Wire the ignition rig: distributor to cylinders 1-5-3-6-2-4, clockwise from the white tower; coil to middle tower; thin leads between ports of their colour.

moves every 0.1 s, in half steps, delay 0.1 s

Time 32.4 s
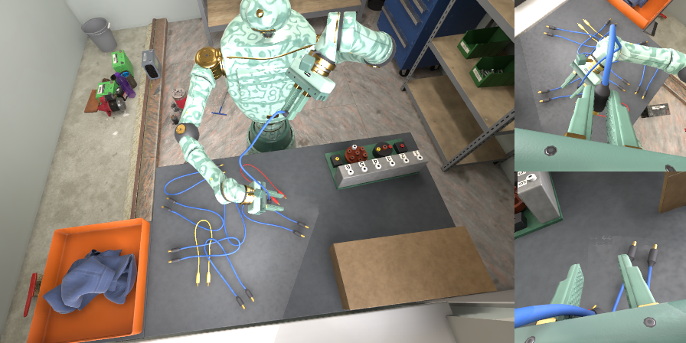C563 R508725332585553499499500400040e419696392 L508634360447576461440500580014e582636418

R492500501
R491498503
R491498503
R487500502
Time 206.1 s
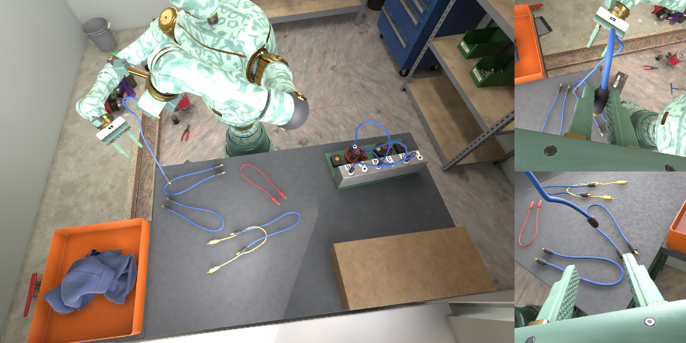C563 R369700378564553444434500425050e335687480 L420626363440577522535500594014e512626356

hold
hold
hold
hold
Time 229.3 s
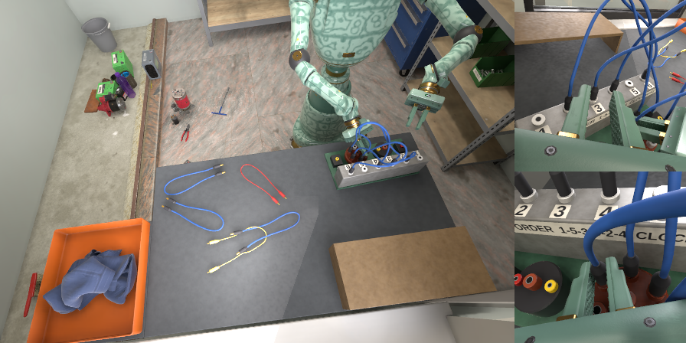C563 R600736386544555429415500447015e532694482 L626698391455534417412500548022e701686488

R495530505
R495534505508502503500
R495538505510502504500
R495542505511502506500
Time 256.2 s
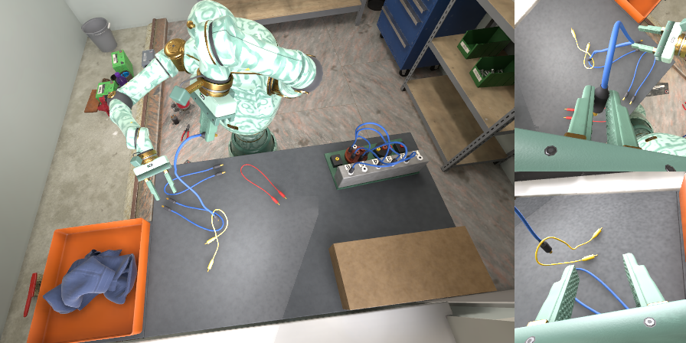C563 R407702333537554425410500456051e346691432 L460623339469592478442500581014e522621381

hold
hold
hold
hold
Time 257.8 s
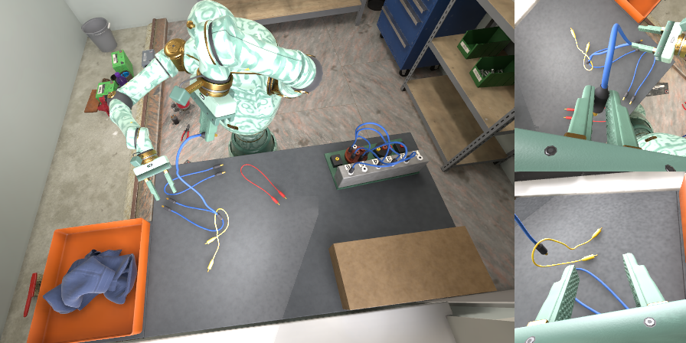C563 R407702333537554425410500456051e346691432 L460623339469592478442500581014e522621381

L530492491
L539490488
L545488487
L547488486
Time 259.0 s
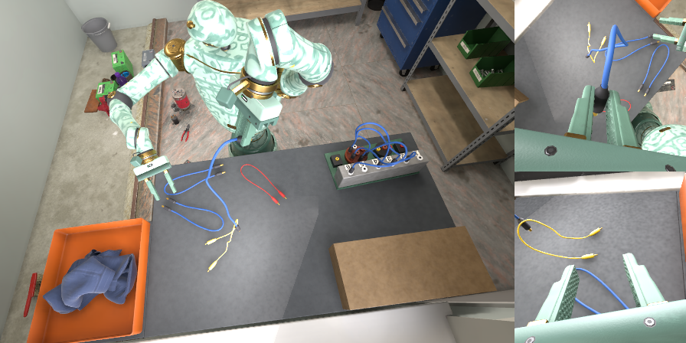C563 R407702333537554425410500456051e346691432 L482618331468592478442500581014e529619384

hold
hold
hold
hold
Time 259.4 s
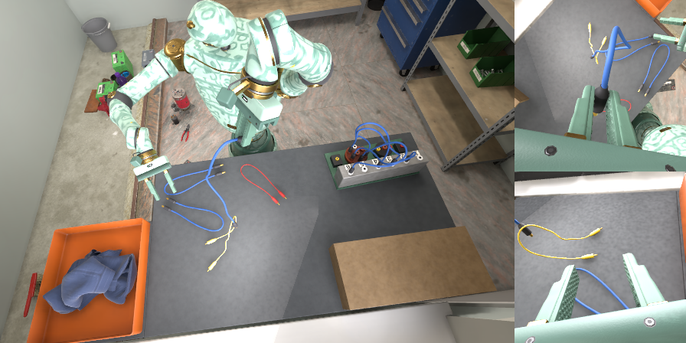C563 R407702333537554425410500456051e346691432 L482618331469592478442500581014e529619384

hold
hold
hold
hold
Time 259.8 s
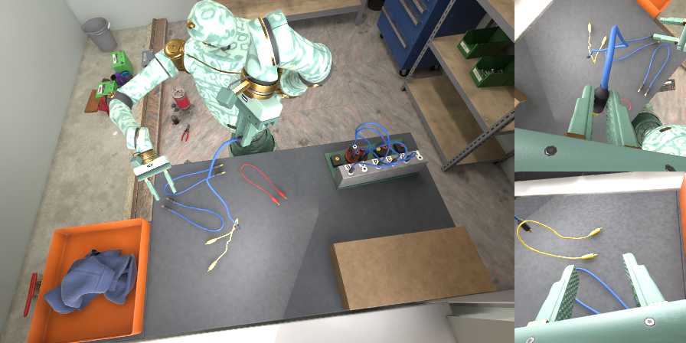C563 R407702333537554425410500456051e346691432 L482618331469592478442500581014e529619384

hold
hold
hold
hold
L513494504
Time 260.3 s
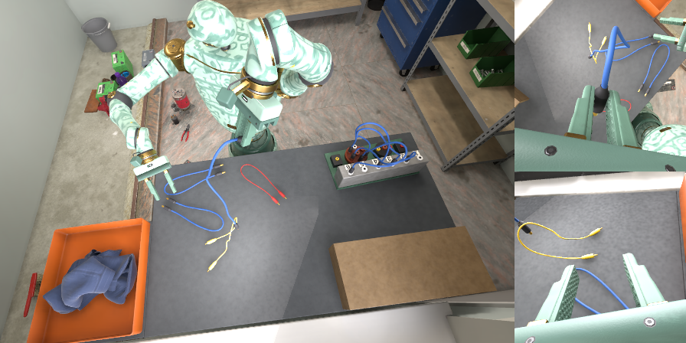C563 R407702333537554425410500456051e346691432 L482618331469592478442500581014e529619384

L528490505
L541488509
L551486511
L559482510
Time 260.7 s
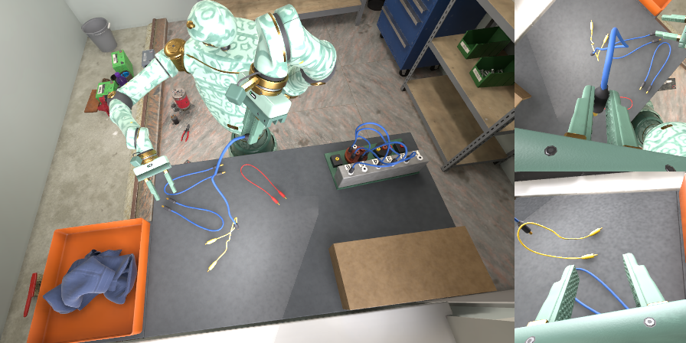C563 R407702333537554425410500456051e346691432 L487616332468592478442500581014e531619386

L561482511
L553484511
L545486510498500498500
L533490508
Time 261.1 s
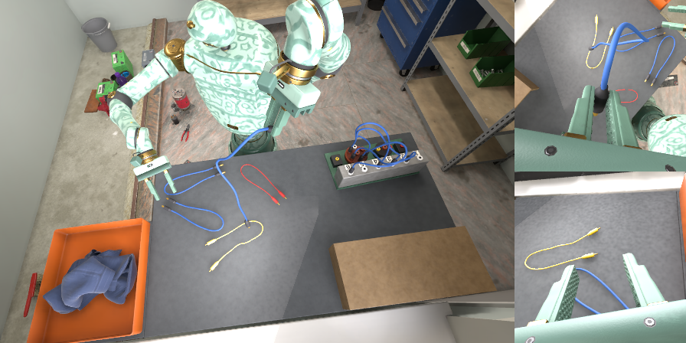C563 R407702333537554425410500456051e346691432 L500613334468592478442500581014e536617390

L521494506
L510496502
hold
L500498502
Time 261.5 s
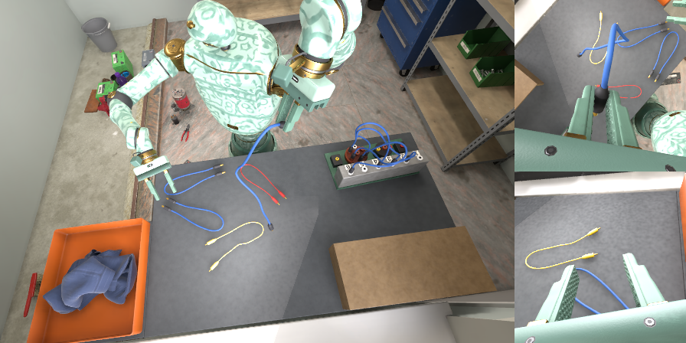C563 R407702333537554425410500456051e346691432 L505612335469592477442501581014e537616392

hold
hold
hold
hold
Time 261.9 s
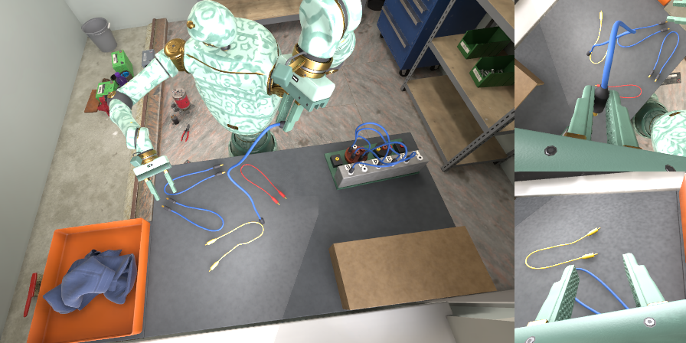C563 R407702333537554425410500456051e346691432 L505611335469592477442501581014e537616392

hold
hold
hold
hold
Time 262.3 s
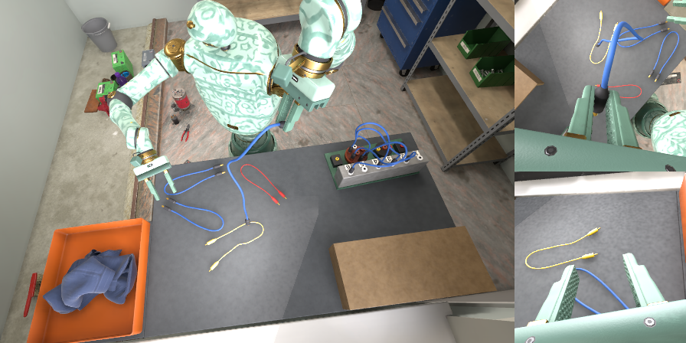C563 R407702333537554425410500456051e346691432 L505612335469592477442501581014e537616392

hold
hold
hold
hold
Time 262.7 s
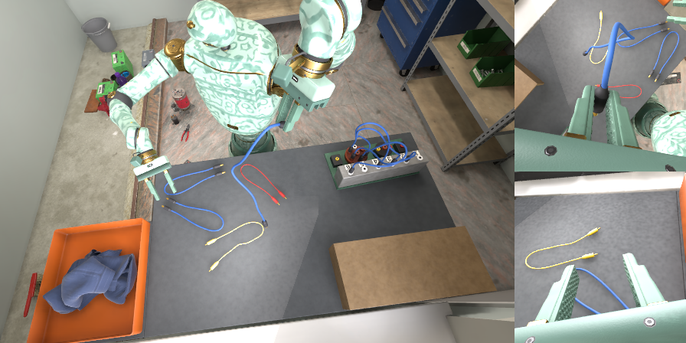C563 R407702333537554425410500456051e346691432 L505612335469592477442501581014e537616392

hold
hold
hold
hold
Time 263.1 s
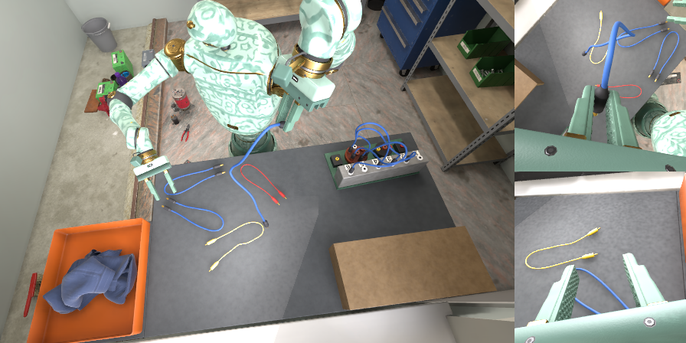C563 R407702333537554425410500456051e346691432 L505612335469592477442501581014e537616392

hold
hold
hold
hold
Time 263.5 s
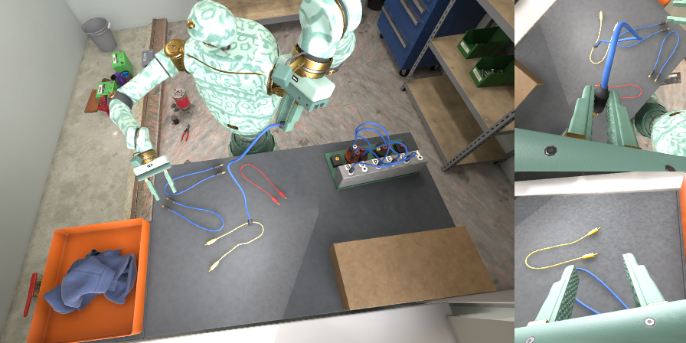C563 R407702333537554425410500456051e346691432 L505612335469592477442501581014e537616392

hold
hold
hold
hold
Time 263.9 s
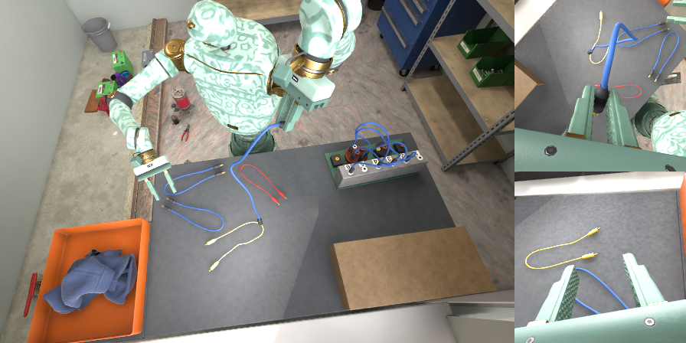C563 R407702333537554425410500456051e346691432 L505612335469592477442501581014e537616392

hold
hold
hold
hold
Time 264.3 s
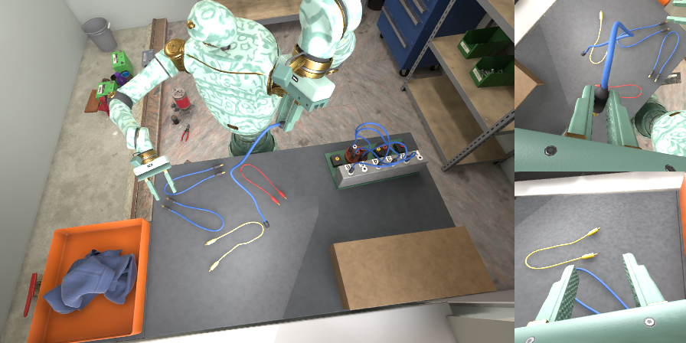C563 R407702333537554425410500456051e346691432 L505612335469592477442501581014e537616392

hold
hold
hold
hold
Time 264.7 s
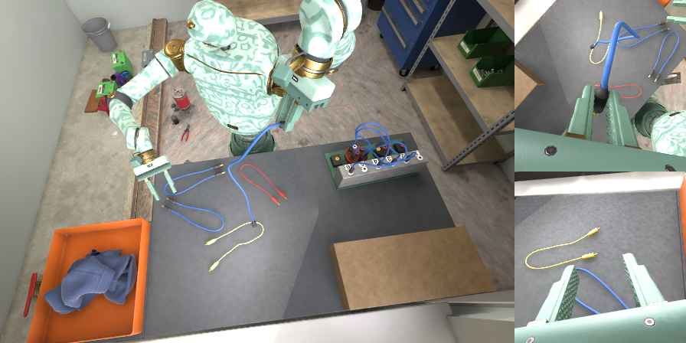C563 R407702333537554425410500456051e346691432 L505612335469592477442501581014e537616392

hold
hold
hold
hold
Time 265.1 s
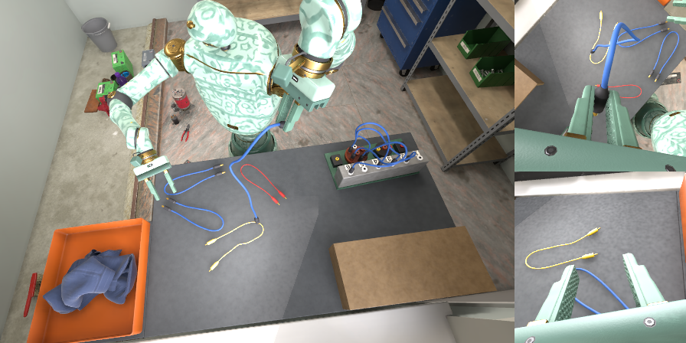C563 R407702333537554425410500456051e346691432 L505612335469592477442501581014e537616392

hold
hold
hold
hold
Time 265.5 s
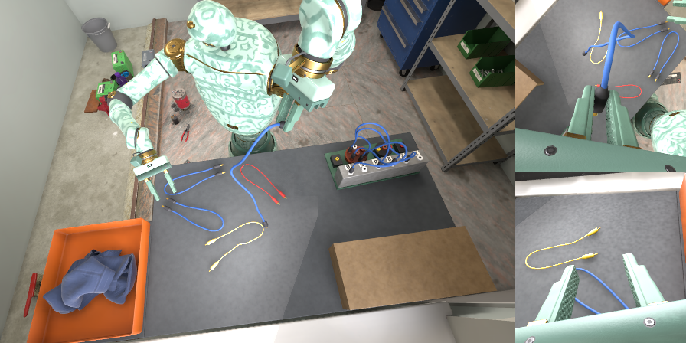C563 R407702333537554425410500456051e346691432 L505612335469592477442501581014e537616392

hold
hold
hold
hold
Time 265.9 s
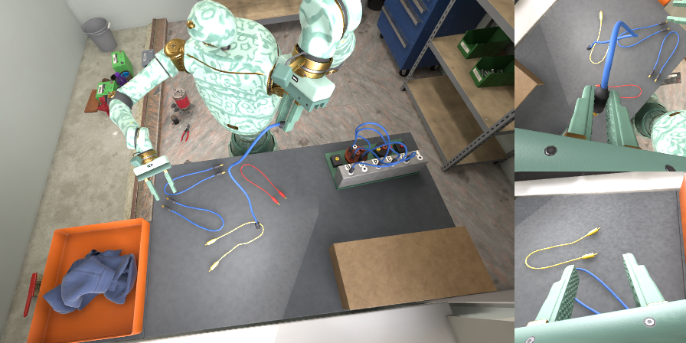C563 R407702333537554425410500456051e346691432 L505612335469592477442501581014e537616392

hold
hold
hold
hold
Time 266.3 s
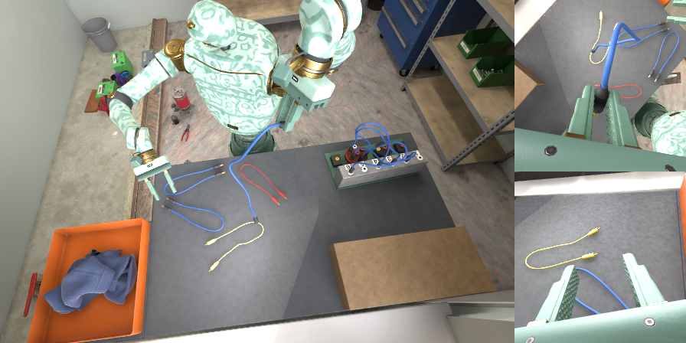C563 R407702333537554425410500456051e346691432 L505612335469592477442501581014e537616392

hold
hold
hold
hold
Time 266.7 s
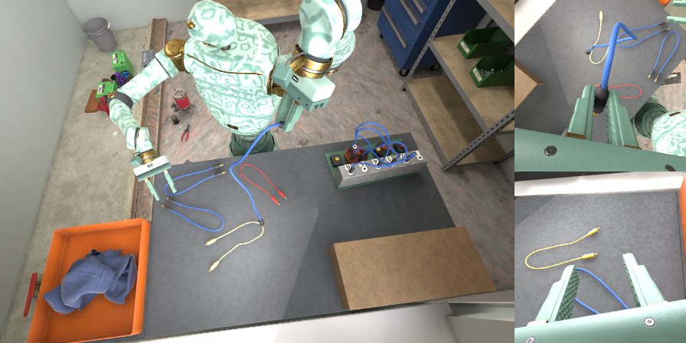C563 R407702333537554425410500456051e346691432 L505612335469592477442501581014e537616392

hold
hold
hold
hold
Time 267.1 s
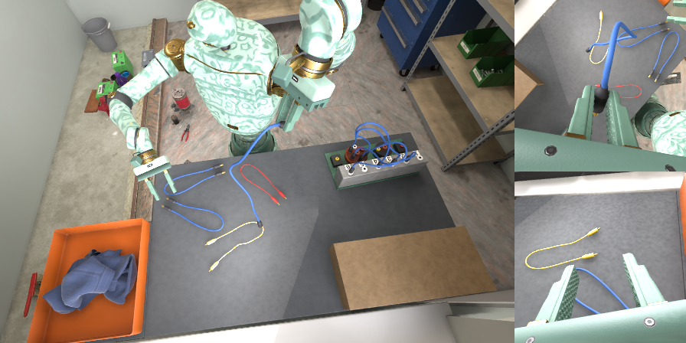C563 R407702333537554425410500456051e346691432 L505612335469592477442501581014e537616392

hold
hold
hold
hold
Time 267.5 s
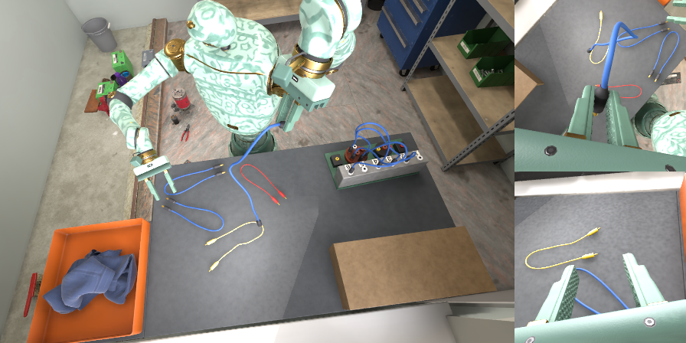C563 R407702333537554425410500456051e346691432 L505612335469592477442501581014e537616392

R506496503500498500500 L502498498497504504500
R511490506500496500500 L503498494497508508500
R521478510500494500500 L501500492494510511500
R527468511500492500500 L490498496494514513500
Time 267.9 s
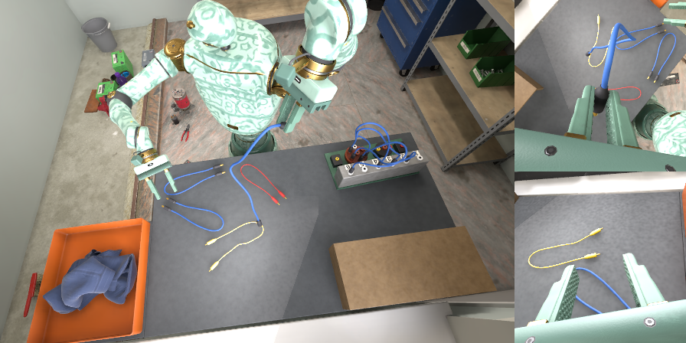C563 R409700333539554425411500454051e346690432 L505611334465591477445500584014e538617391

R527462511500490500500 L473498505494514513500
R524460512498490500500 L455500513494514511500
R526462513498492500500 L451498514494514513500
R530464513500492500500 L453496512495516515500e512526476
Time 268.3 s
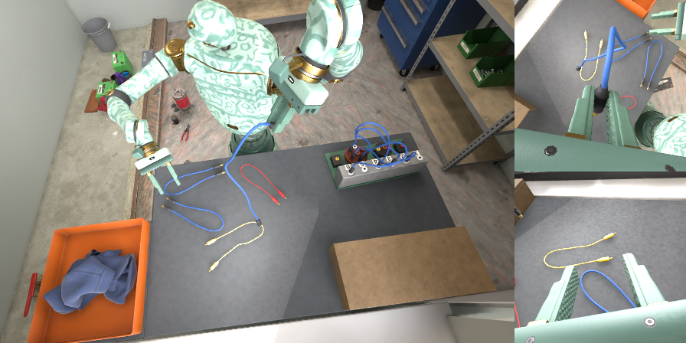C563 R415692336544553428415500448051e347686430 L498612335455586477455500589014e543620389

R534472514500490500500 L458496509493518517500e511528473
R536478514500488500500 L456498509493520519500
R532484514500488500500 L447498515493518517500
R526488513500490500500 L439496522495516515500
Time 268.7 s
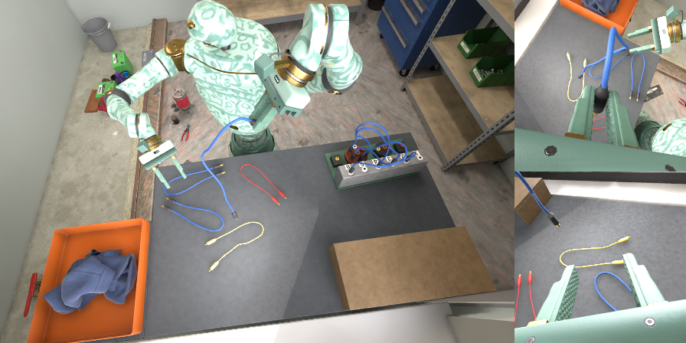C563 R422687339549554432419500441051e349683428 L488611337441578480467500595014e545626384

R522494512498492500500 L441496522496512513500
R519498509498494498500 L448496519496510510500
R515500507500496498500 L458498517499508508500
R511500506500496500500 L467500515499506506500
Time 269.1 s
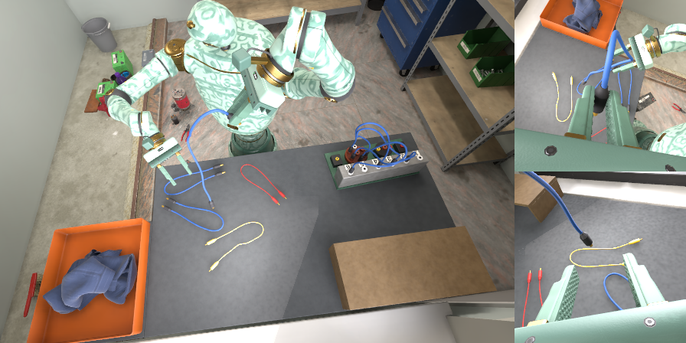C563 R427686341553553434422500437051e350683427 L476611342434573484476500597014e544629380

L478498510499504504500
R504498503 L484498507
L491498507
hold
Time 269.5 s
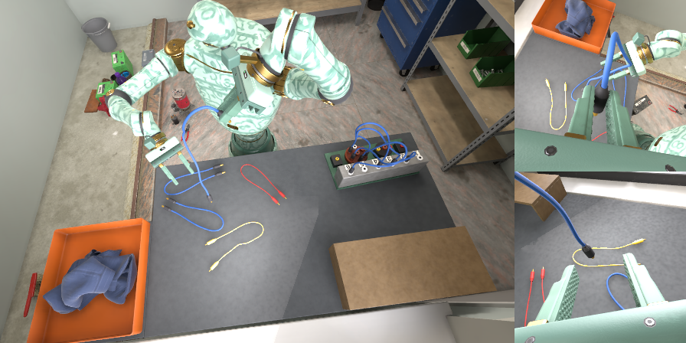C563 R428686341554553435423500436051e350683426 L471611344432571485478500598014e543630378

hold
hold
hold
hold
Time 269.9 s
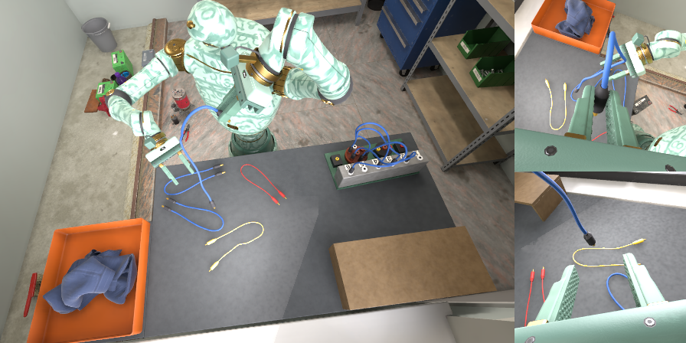C563 R428686341554553435423500436051e350683426 L471611344432571485478500598014e542630378

hold
hold
hold
hold
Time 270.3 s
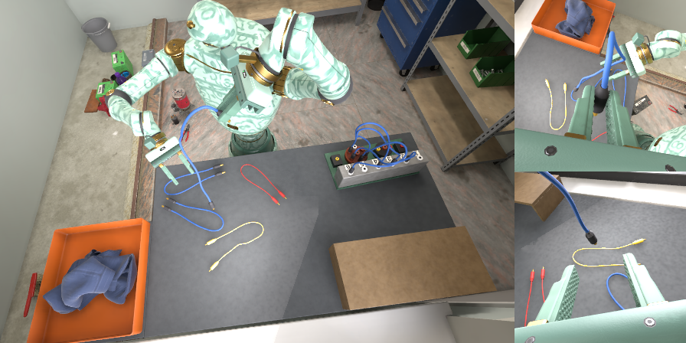C563 R428686341554553435423500436051e350683426 L471611344432571485478500598014e542630378

hold
hold
hold
hold
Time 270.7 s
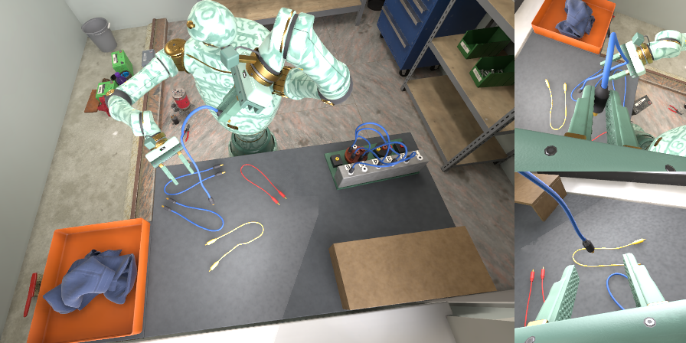C563 R428686341554553435423500436051e350683426 L471611344432571485478500598014e542630378

hold
hold
hold
hold
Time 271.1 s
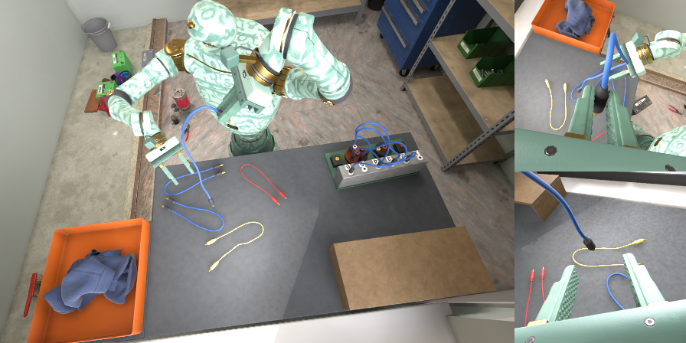C563 R428686341554553435423500436051e350683426 L471611344432571485478500598014e542630378

hold
hold
R515512496496500497492
R530526491491500492500
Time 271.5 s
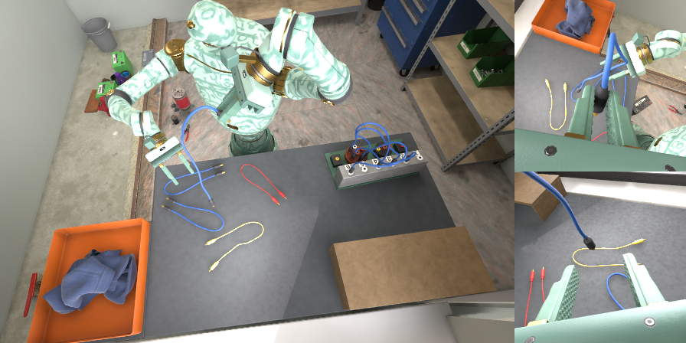C563 R428686341554552434423500436050e350683426 L471611344432571485478500598014e542630378

R544540483488498490500
R553548477486498487500
R550548472488500490500
R543540473491500492500
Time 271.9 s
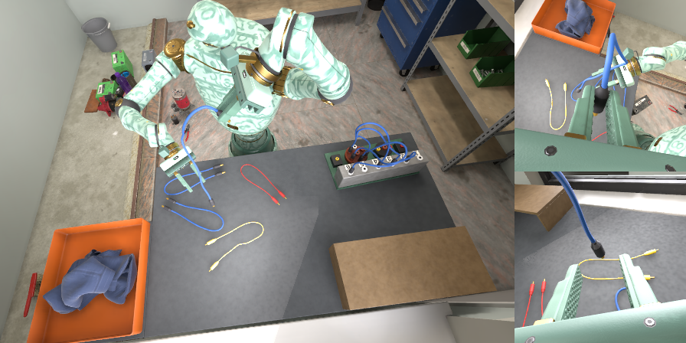C563 R438696337559542431424500435043e355693424 L471611344432571485478500598014e542630378

R532528477
R521518483
R510508492498502500500
hold
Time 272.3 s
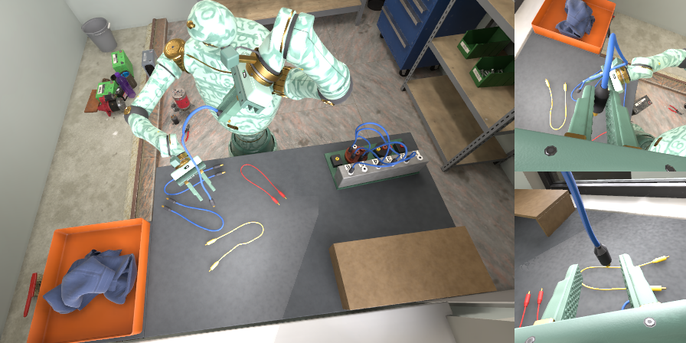C563 R444701332560539430424500435043e361699420 L471611344432571485478500598014e542630378

hold
R508500491500500500497
R514504480
R516506476
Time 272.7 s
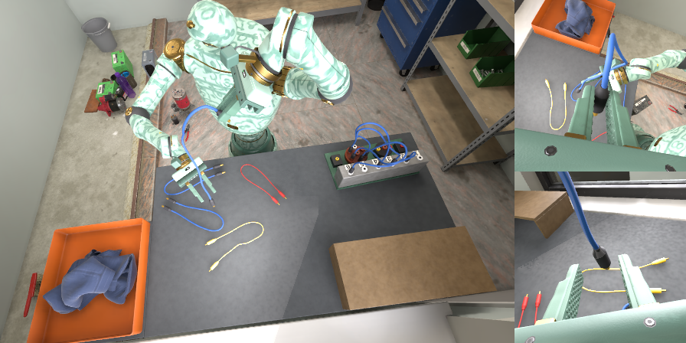C563 R445701330559538429423500436040e362700420 L471611344432571485478500598014e542630378

R516506478498500500500
R513504486
R507502493
R503502496
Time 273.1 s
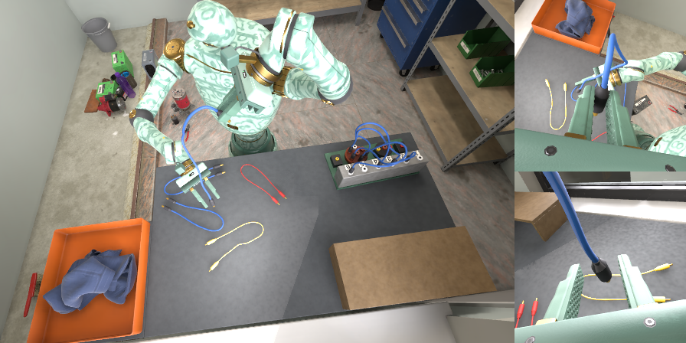C563 R448703326559538429423500436040e367700417 L471611344432571485478500598014e542630378

hold
hold
hold
R500498502500500500461
hold
